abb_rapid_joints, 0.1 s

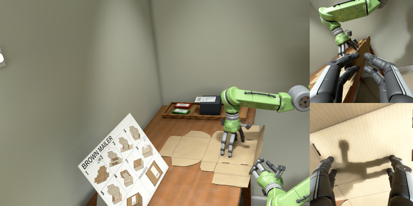R joints -19 22 39 43 47 -131 -7, 585 -22 790, 1 0 -100, 28 96 0, 126, tips 18 -74 146, 18 75 147, -18 74 147, -18 -74 147. L joints 36 -22 72 18 135 -138 -1, 440 164 817, 29 -96 1, -83 -25 -49, 10, tips 19 13 147, 18 -13 147, -18 -12 147, -18 13 147. Torso joints 616. Base. Camera 374 1415 1638, 34 -86 -38, -94 -32 -12
T_ROB_R: MoveAbsJ [-19.2,22.3,39.3,42.8,47.4,-131.1,-6.8], vmax, fine, tool0;
T_ROB_R: g_MoveTo 126.1;
T_ROB_R: Set_thumb [18.3,-74.4,146.5];
T_ROB_R: Set_index [18.4,74.6,146.6];
T_ROB_R: Set_middle [-18.4,73.9,146.6];
T_ROB_R: Set_ring [-18.4,-74.0,146.8];
T_ROB_L: MoveAbsJ [35.6,-22.3,71.9,17.9,135.1,-137.6,-0.9], vmax, fine, tool0;
T_ROB_L: g_MoveTo 9.7;
T_ROB_L: Set_thumb [18.6,12.9,146.8];
T_ROB_L: Set_index [18.4,-12.8,146.5];
T_ROB_L: Set_middle [-18.4,-12.3,146.8];
T_ROB_L: Set_ring [-18.4,13.4,146.6];
Set_torso [616.2];
Set_base [0.0,0.0,0.0];

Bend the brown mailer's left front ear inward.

T_ROB_R: MoveAbsJ [-19.0,21.7,37.6,43.6,46.4,-128.9,-9.1], vmax, fine, tool0;
T_ROB_R: g_MoveTo 118.1;
T_ROB_R: Set_thumb [17.3,-62.4,150.5];
T_ROB_R: Set_index [18.4,62.6,150.6];
T_ROB_R: Set_middle [-18.4,68.9,148.8];
T_ROB_R: Set_ring [-18.4,-67.3,148.8];
T_ROB_L: MoveAbsJ [31.5,-17.0,70.0,16.6,128.7,-129.5,4.2], vmax, fine, tool0;
T_ROB_L: g_MoveTo 9.8;
T_ROB_L: Set_index [18.4,-12.9,146.5];
T_ROB_L: Set_middle [-18.4,-12.8,147.0];
T_ROB_L: Set_ring [-18.4,13.4,146.8];
Set_torso [614.9];
Set_base [0.0,0.2,0.0];
